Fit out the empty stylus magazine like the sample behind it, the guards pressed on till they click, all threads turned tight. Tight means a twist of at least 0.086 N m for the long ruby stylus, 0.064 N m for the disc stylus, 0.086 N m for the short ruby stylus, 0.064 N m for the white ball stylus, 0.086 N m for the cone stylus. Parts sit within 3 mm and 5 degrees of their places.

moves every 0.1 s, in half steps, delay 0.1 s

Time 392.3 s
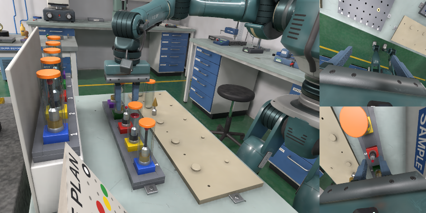C525 R483566392501600501407501464040e515499458 L585518314500600500449500586110e657454297

R519484529500430500500e501486535
R525502537501412499500e504490544
R528510543500402500500
R529512544500396500500
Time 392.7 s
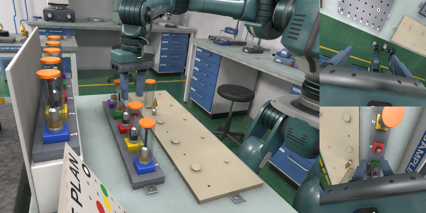C525 R488563398501600501438502422040e516497467 L585518314500600500449500586110e657454297

R529512544499396499500
R529512544500396497500
R529514544501396499500
R529512544500398500500
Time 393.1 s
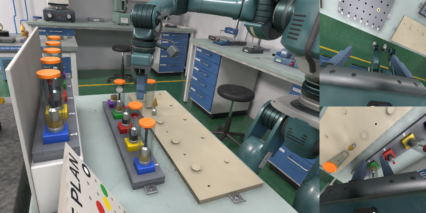C525 R494566408501600501510501400040e518499478 L585518314500600500449500586110e657454297

R529512544500398500500
R529512544500398500500e516496545
R528512543500400500500
R522510534499416499500
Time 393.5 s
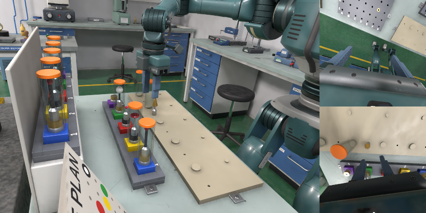C525 R500568417500600501575501434040e521499488 L585517314500600500449500586110e657454297

R517508526500438497500
R510504513501464499500
hold
R501500501
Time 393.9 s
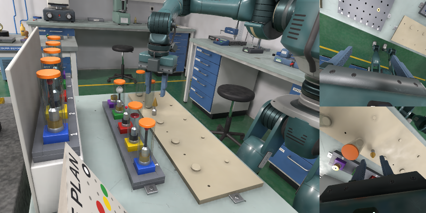C525 R503569422501600501594500467040e523499491 L585518314500600500449500586110e657454297

hold
R500504500
R500526500
R500550500
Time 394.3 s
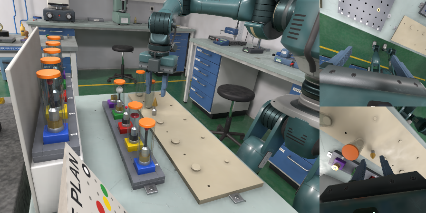C525 R503570422501600502594500467040e523500491 L585518314500600500449500586110e657454297

R500558500
R500552500499500501475
R500534500
R501514499500500500500
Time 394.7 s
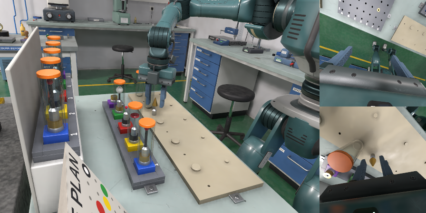C525 R503582422501600501594500467029e522504490 L585518314500600500449500586110e657454297

hold
hold
hold
R497476500500498500500
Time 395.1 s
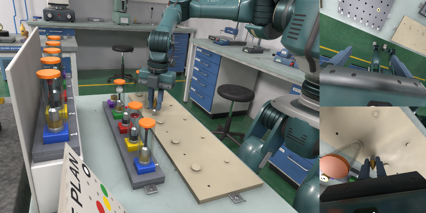C525 R504582422501600502594500467018e522504489 L585518314500600500449500586110e657454297

R493452501500490500500
R482438504500466500500
R470440507500440500500e500474506
R457450511500416500500e501478501
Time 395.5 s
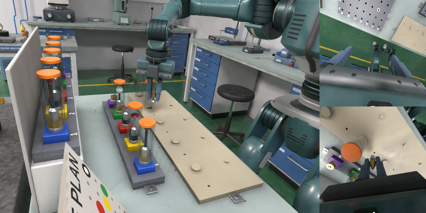C525 R500571423501600501599499490018e523500491 L585517314500600500449500586110e657454297

R449462513500402500500e499484496
R446478513499396499500e497494494
R445490512499394499500e496496490
R446502513500394500500
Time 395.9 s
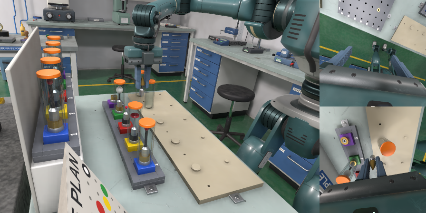C525 R489566425502600501580498560018e522498490 L585517314500600500449500586110e657454297

R448502512500394500500
R448504512500394500500
R446504513499394501500
R448504512499394501500
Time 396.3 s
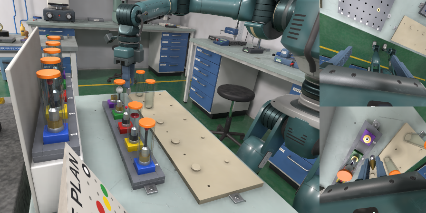C525 R477566428502600501515499599018e521499487 L585518314500600500449500586110e657454297

R450502512500398500500
R456502509500414500500
R466502508499434501500
R483502505499462501500
